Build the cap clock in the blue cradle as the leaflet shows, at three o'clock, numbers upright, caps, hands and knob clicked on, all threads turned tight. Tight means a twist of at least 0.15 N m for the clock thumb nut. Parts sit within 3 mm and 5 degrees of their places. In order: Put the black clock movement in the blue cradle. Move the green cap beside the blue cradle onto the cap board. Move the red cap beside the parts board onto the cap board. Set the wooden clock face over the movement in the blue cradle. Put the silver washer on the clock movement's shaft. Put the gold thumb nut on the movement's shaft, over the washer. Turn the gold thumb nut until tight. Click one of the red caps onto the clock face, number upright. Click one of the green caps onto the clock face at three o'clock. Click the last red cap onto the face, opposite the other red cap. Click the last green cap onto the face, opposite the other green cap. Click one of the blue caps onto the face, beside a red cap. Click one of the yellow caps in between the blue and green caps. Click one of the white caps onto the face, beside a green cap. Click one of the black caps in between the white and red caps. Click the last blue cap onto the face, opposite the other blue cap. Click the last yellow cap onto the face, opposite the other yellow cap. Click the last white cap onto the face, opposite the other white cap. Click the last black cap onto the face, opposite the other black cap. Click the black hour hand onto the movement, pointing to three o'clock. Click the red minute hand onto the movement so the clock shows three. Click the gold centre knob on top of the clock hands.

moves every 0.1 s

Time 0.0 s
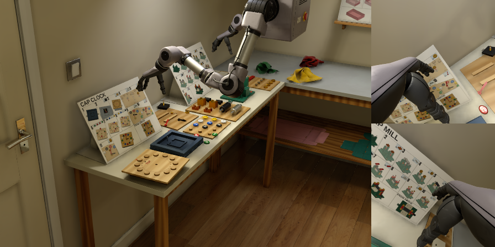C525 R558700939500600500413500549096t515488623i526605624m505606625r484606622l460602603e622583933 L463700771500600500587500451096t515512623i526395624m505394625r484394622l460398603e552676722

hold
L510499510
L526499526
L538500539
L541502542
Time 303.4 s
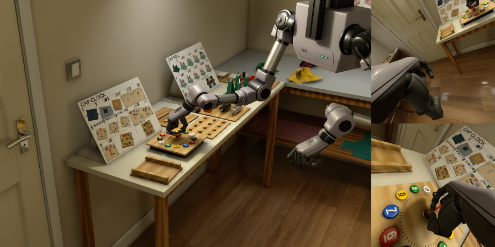C525 R492744741500600500400500490002t515533608i522556610m505545562r488543555l472540550e592700773 L612716616500600500600500502028t516483609i524424610m505457574r489460565l473462559e709687643

Rt502508497i499493496
R501502500
R501505500
R501507500i499492496
R501509500t503510496i500491495
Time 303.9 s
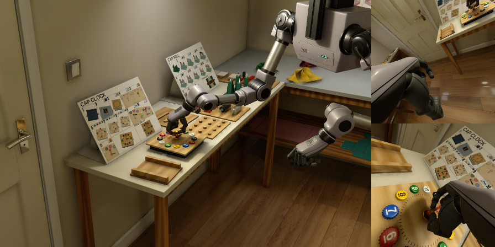C525 R491745741500600500400500490003t514533608i522555609m505545562r488543555l472540550e592700773 L611716616500600500600500501028t516483609i524424610m505457574r489460565l473462559e709687643

R501511500t503512495i499490495
R502512501t503514495i499489494
R502511500t503516494i499487492
R501500500500500500500t503517494
hold
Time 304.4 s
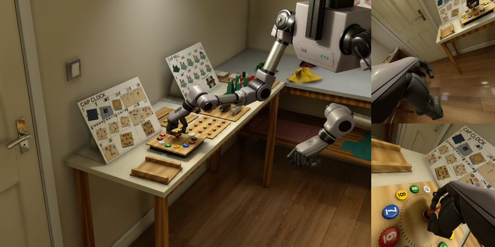C525 R491745741500600500400500490002t514533608i522555609m505545562r488543555l472540550e592700773 L612716616500600500600500502028t516483609i524424610m505457574r489460565l473462559e709687643

Ri499486491
hold
hold
hold
R500500500
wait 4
Rt502507497i500493496
Rt500499500i500499500
Ri500501500
Rt500499500
Rt500499500i500502500
Rt500498500i500503500
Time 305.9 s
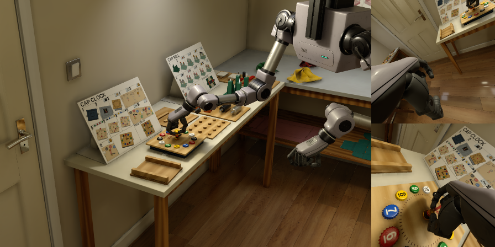C525 R491745741499600500400499490004t514532608i522556610m505545562r488543555l472540550e592700773 L612716616500600500600500502028t516483609i524424610m505457574r489460566l473462559e709687643

Rt500494500i500506500m500500501r500500501l500500501
Rt501496500i501506500m500499505r500499505l500499504
Rt501498500m500498507l501497505
Rt501501500m500498508r500499505l501498506
Rt501502500i500501500m500500506r500499505l500499505
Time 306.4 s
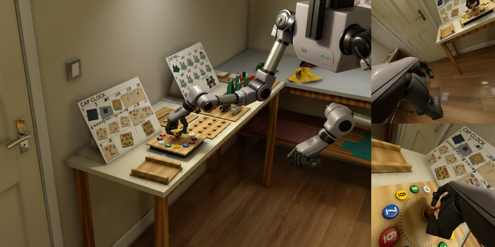C525 R491745741499600500400499490010t515528608i522563610m505543570r488542561l473538556e592700773 L612716616500600500600500502028t516483609i524424610m505457574r489460566l473462559e709687643

Rm500501505r500499505
Rr500499504l500500502
hold
hold
hold
R501492501
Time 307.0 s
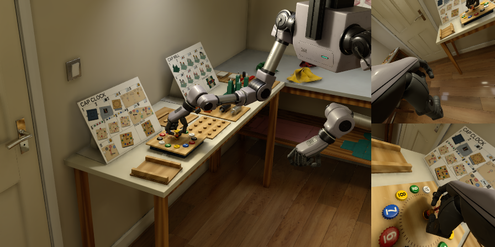C525 R491744741499600500400499490009t515529608i522564610m505544574r489540566l473538559e592700773 L612716616500600500600500502028t516483609i524424610m505457574r489460565l473462559e709687643

R502480502t500499500
R506470509t500497500i500503500
R511466519501502499500t500499500i500501500
R518469529501503499500t500497500i500503500
R523478536500504499500t500496500i500504500
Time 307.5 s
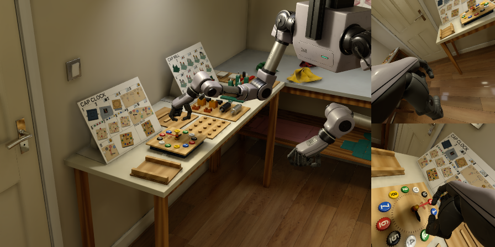C525 R496730749499600500400499493012t515528608i523565610m505544574r489540566l473538559e594701780 L611716616500600500600500501028t516483609i524424610m505457574r489460565l473462559e709687643

R525491539500504499500
R525501541500504500500
R518505529
R509503514
hold
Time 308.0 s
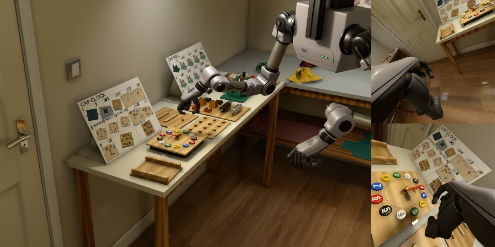C525 R506729765499600500400499498018t515524608i523569610m505544574r489540566l473538559e602702799 L612716616500600500600500502028t516483609i524424610m505457574r489460565l473462559e709687643

hold
hold
hold
hold
hold
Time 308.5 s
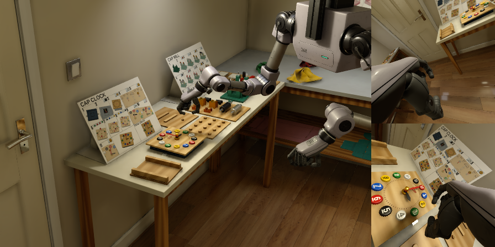C525 R506729765499600500400499498018t515524608i523569610m505544574r489540566l473538559e602702799 L612716616500600500600500502028t516483609i524424610m505457574r489460565l473462559e709687643

hold
hold
hold
hold
hold
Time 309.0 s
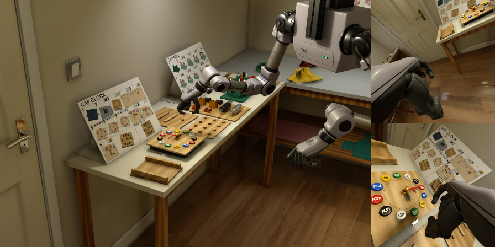C525 R506729765499600500400499498018t515524608i523569610m505544574r489540566l473538559e602702799 L612716616500600500600500502028t516483609i524424610m505457574r489460565l473462559e709687643

done
